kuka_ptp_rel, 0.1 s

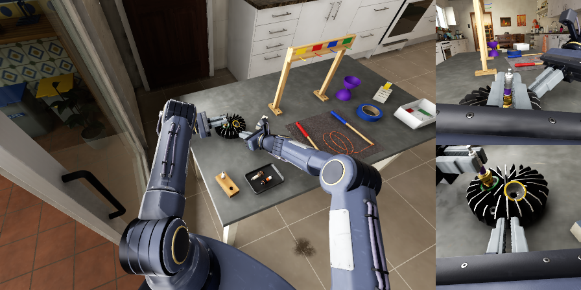R joints -20 87 6 52 73 25 61, 634 252 835, 30 83 -47, 94 -35 0, 7. L joints 24 74 -35 64 114 102 28, 624 347 890, 68 -73 11, -71 -68 -15, 10. Torso joints 523. Camera 46 35 1531, 54 32 -78, 51 -86 -1

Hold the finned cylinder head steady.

R: PTP_REL {A1 -0.66, A2 0.48, A3 -0.73, A4 -1.01, A5 -0.58, A6 0.10, A7 1.26}
R: GRIP(0.3)
L: PTP_REL {A1 0.21, A2 0.35, A3 0.11, A4 -0.43, A5 0.02, A6 -0.07, A7 0.00}
L: GRIP(0.1)
